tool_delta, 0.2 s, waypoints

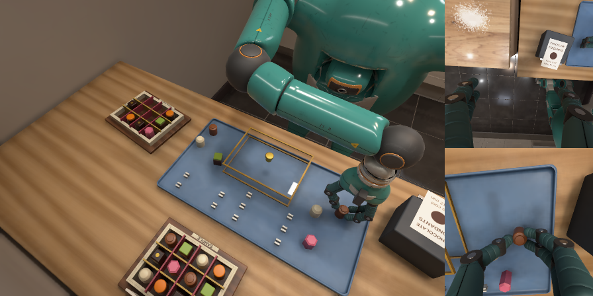R 277 577 257, -1 100 0, 83 0 -55, 16, tips 0 -18 145, 12 16 146, -12 15 147. L 602 319 189, 0 100 0, -85 0 52, 126, tips 0 75 145, 12 -74 147, -12 -74 147. Base. Camera 614, -1 80 60, 100 1 0

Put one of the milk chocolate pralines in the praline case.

R500499490500500500485t500508498i500494498m500494498 B500500500
